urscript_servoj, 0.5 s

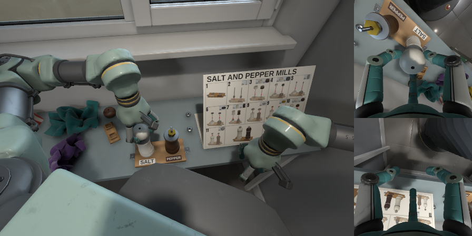R joints 80 35 -95 128 -137 105 142, 365 -122 88, 0 0 -100, -15 99 0, 63, tips 0 -40 147, 34 20 147, -34 20 146. L joints 73 60 -71 142 -133 121 -133, 321 248 159, -1 -2 -100, -99 -14 1, 50, tips 0 33 146, 29 -17 147, -29 -16 146. Torso joints 363. Base. Head 21 52. Camera 95 29 610, 57 22 -79, 37 -93 0
servoj([1.3918, 0.6100, -1.6570, 2.2399, -2.3879, 1.8342, 2.4845]) # right
rq_move(142) # right
set_thumb([0.000, -0.040, 0.147]) # right
set_index([0.034, 0.020, 0.147]) # right
set_middle([-0.034, 0.020, 0.146]) # right
servoj([1.2756, 1.0461, -1.2478, 2.4700, -2.3239, 2.1070, -2.3269]) # left
rq_move(164) # left
set_thumb([0.000, 0.033, 0.146]) # left
set_index([0.029, -0.017, 0.147]) # left
set_middle([-0.029, -0.016, 0.146]) # left
set_torso([0.363])
set_base([0.000, 0.000, 0.0000])
set_head([0.3751, 0.9097])

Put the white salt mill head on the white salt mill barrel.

servoj([1.2315, 1.0440, -1.2821, 2.4641, -2.3739, 2.0749, -2.3170]) # left
rq_move(191) # left
set_thumb([0.000, 0.019, 0.142]) # left
set_index([0.012, -0.007, 0.140]) # left
set_middle([-0.014, -0.006, 0.140]) # left
